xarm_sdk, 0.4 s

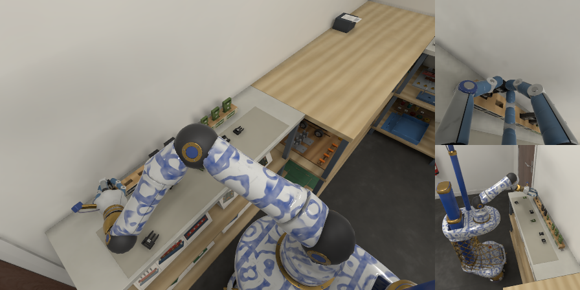R 661 253 107, 93 -23 -29, -9 -90 42, 15, tips 0 -18 146, 4 3 144, -17 17 151. Base. Camera 101 283 793, 45 -45 -77, -73 -69 -2
arm.set_servo_cartesian([661.5, 252.5, 106.7, 124.4, -59.0, 45.8])
arm.set_gripper_position(89)
arm.move_thumb(0.0, -18.2, 145.5)
arm.move_index(3.6, 2.5, 144.4)
arm.move_middle(-16.7, 17.0, 150.6)
base.move(0.0, 0.0, 0.0)

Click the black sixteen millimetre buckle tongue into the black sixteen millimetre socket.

arm.set_servo_cartesian([660.7, 251.4, 101.1, 122.7, -59.4, 45.4])
arm.set_gripper_position(69)
arm.move_thumb(0.0, -16.3, 144.7)
arm.move_index(3.4, 2.0, 144.2)
arm.move_middle(-15.0, 14.4, 149.5)
